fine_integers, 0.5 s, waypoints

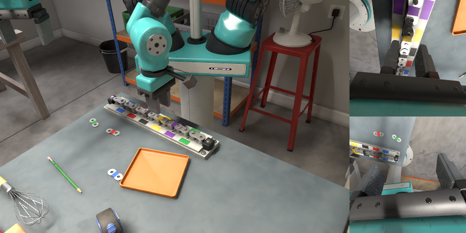R 623 -298 300, 0 0 -100, 0 -100 0, 94. L 564 -13 88, 1 0 -100, 90 -44 1, 31. Camera 1167 193 528, -77 -21 -61, -21 97 -7
62275,-29773,30050,31414,0,1,9400,56446,-1336,8752,26630,16592,65,3145

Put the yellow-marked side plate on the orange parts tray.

62278,-29763,30052,31415,1,0,9400,56415,-1269,5123,26619,16582,56,3145
